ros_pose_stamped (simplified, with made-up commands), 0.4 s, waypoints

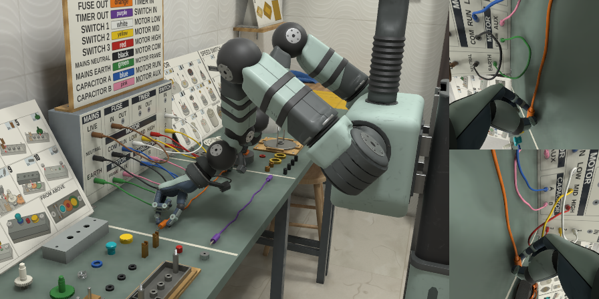R 488 -191 11, 2 -59 -81, 100 1 1, 5, tips 12 27 105, 13 53 106, 5 36 62, -8 34 55. L 485 193 12, 3 59 -81, -100 3 -1, 7, tips 12 -26 104, 13 -53 106, 5 -37 62, -8 -34 55. Base. Camera -45 1185 566, 34 -88 -32, -93 -37 3
right_pose: {position: {x: 0.4878, y: -0.1906, z: 0.0115}, orientation: {x: 0.669, y: 0.675, z: -0.214, w: 0.226}}
right_gripper: {position: 0.0050}
right_thumb: {thumb_x: 0.0119, thumb_y: 0.0272, thumb_z: 0.1045}
right_index: {index_x: 0.0126, index_y: 0.0534, index_z: 0.1059}
right_middle: {middle_x: 0.0053, middle_y: 0.0362, middle_z: 0.0623}
right_ring: {ring_x: -0.0082, ring_y: 0.0336, ring_z: 0.0553}
left_pose: {position: {x: 0.4854, y: 0.1933, z: 0.0116}, orientation: {x: -0.663, y: 0.682, z: 0.210, w: 0.226}}
left_gripper: {position: 0.0066}
left_thumb: {thumb_x: 0.0120, thumb_y: -0.0259, thumb_z: 0.1045}
left_index: {index_x: 0.0126, index_y: -0.0534, index_z: 0.1060}
left_middle: {middle_x: 0.0052, middle_y: -0.0367, middle_z: 0.0624}
left_ring: {ring_x: -0.0082, ring_y: -0.0340, ring_z: 0.0554}
base: {forward: 0.0000, left: 0.0000, turn_left: 0.000}

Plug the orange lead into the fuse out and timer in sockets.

right_pose: {position: {x: 0.4873, y: -0.1910, z: 0.0098}, orientation: {x: 0.669, y: 0.675, z: -0.215, w: 0.224}}
right_gripper: {position: 0.0000}
right_thumb: {thumb_x: 0.0132, thumb_y: 0.0311, thumb_z: 0.1037}
right_index: {index_x: 0.0137, index_y: 0.0446, index_z: 0.1052}
right_middle: {middle_x: 0.0052, middle_y: 0.0362, middle_z: 0.0624}
right_ring: {ring_x: -0.0082, ring_y: 0.0337, ring_z: 0.0548}
left_pose: {position: {x: 0.4849, y: 0.1934, z: 0.0100}, orientation: {x: -0.663, y: 0.683, z: 0.211, w: 0.225}}
left_gripper: {position: 0.0000}
left_thumb: {thumb_x: 0.0134, thumb_y: -0.0283, thumb_z: 0.1046}
left_index: {index_x: 0.0137, index_y: -0.0436, index_z: 0.1053}
left_middle: {middle_x: 0.0048, middle_y: -0.0361, middle_z: 0.0619}
left_ring: {ring_x: -0.0082, ring_y: -0.0340, ring_z: 0.0555}
base: {forward: -0.0001, left: -0.0001, turn_left: 0.000}
